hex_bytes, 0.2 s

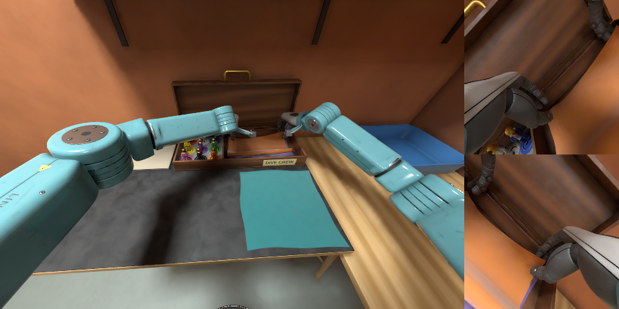R 211 383 541, -5 96 27, -19 -28 94, 16, tips 15 31 124, 21 63 125, 4 62 125. L 5 382 529, 2 96 28, -8 28 -96, 17, tips 15 -31 124, 21 -63 126, 4 -63 125. Base. Head -3 43. Camera 427, 0 68 73, 100 0 0

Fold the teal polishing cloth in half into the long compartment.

7FD83C7A77827FD7FFD488008008008008008008008008007FE7BE7A987D8077FFD47800800800800800800800800800800800800800800
